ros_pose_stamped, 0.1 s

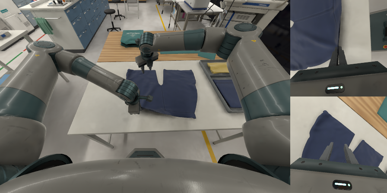R 692 -10 955, 40 0 -92, 42 -89 18, 46. L 423 34 865, 21 -14 -97, -98 0 -21, 4. Base. Head 0 54. Camera 129 0 1416, 58 0 -82, 0 -100 0
right_pose: {position: {x: 0.6921, y: -0.0105, z: 0.9553}, orientation: {x: 0.952, y: 0.228, z: 0.199, w: 0.048}}
right_gripper: {position: 0.0459}
left_pose: {position: {x: 0.4233, y: 0.0337, z: 0.8646}, orientation: {x: -0.696, y: 0.707, z: -0.124, w: 0.024}}
left_gripper: {position: 0.0036}
base: {forward: 0.0000, left: 0.0000, turn_left: 0.000}
head: {pan: 0.000, tilt: 0.951}

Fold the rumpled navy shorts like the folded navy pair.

right_pose: {position: {x: 0.7210, y: 0.0314, z: 0.9460}, orientation: {x: 0.959, y: 0.172, z: 0.221, w: 0.038}}
right_gripper: {position: 0.0474}
left_pose: {position: {x: 0.4232, y: 0.0341, z: 0.8645}, orientation: {x: -0.696, y: 0.707, z: -0.124, w: 0.024}}
left_gripper: {position: 0.0055}
base: {forward: 0.0000, left: 0.0001, turn_left: 0.000}
